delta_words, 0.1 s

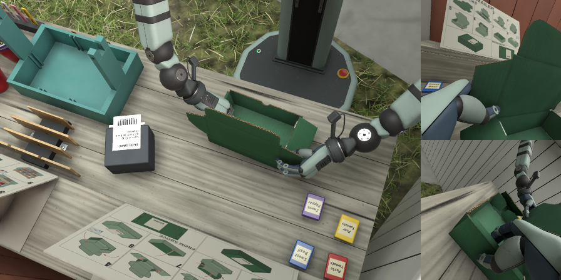R -77 1072 491, 8 100 -4, 91 -9 -41, 13, tips 12 22 104, 19 47 104, 5 47 103, -9 38 49. L 72 1016 343, -85 40 35, 40 4 92, 0, tips 13 -38 103, 19 -49 105, 5 -48 104, -8 -37 47. Base. Camera 1111, -10 93 36, 99 10 0

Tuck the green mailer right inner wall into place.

R right 3 down 7 tipaway 4 tipleft 7 open 1t500499500i500500500m500500500r500500501 L right 2 down 6 away 2 tipright 1t498488494i498509497m500509496r500500500 B500500500
